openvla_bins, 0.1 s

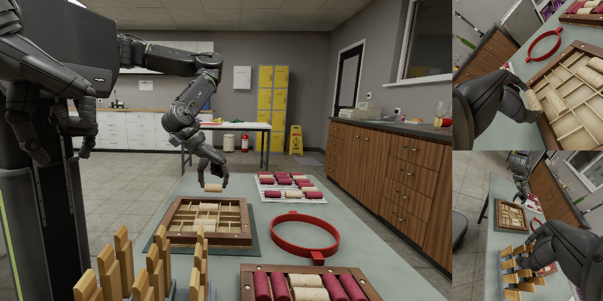R -183 2 259, -1 98 21, 64 -15 75, 15, tips 12 20 104, 13 60 105, 5 36 62, -9 34 55, -18 32 50. L -34 93 632, -2 98 21, -100 -2 2, 29, tips 13 -10 104, 13 -67 105, 6 -38 53, -8 -35 48, -18 -34 43. Base. Camera 301, 2 -98 -21

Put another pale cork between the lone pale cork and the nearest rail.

128 128 128 128 128 128 49 128 128 128 128 128 128 128 128 128 128 128 128 128 128 128 128 130 128 128 128 128 45 128 128 128 128 128 128 128 128 128 128 128 128 128 128 128 128 128 128
